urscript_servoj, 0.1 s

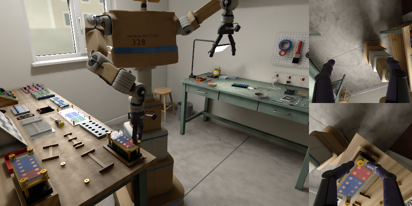R joints 51 9 -42 45 -83 -53 144, 438 -199 897, 0 0 -100, 78 -62 0, 29, tips 0 -23 146, 0 22 146. L joints 135 39 -116 108 -84 33 -117, 362 305 1242, 0 0 -100, 0 -100 0, 126, tips 0 75 146, 0 -74 147. Torso joints 665. Base. Camera 1157 -441 1371, -85 38 -36, 41 91 0
servoj([0.8981, 0.1623, -0.7392, 0.7882, -1.4481, -0.9203, 2.5084]) # right
rq_move(196) # right
set_thumb([0.000, -0.023, 0.146]) # right
set_index([0.000, 0.022, 0.146]) # right
servoj([2.3533, 0.6857, -2.0280, 1.8849, -1.4662, 0.5748, -2.0494]) # left
rq_move(0) # left
set_thumb([0.000, 0.075, 0.146]) # left
set_index([0.000, -0.074, 0.147]) # left
set_torso([0.665])
set_base([0.000, 0.000, 0.0000])

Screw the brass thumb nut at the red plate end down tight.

servoj([0.9289, 0.1778, -0.8385, 0.8003, -1.4390, -0.8368, 2.1117]) # right
rq_move(194) # right
set_thumb([0.000, -0.024, 0.146]) # right
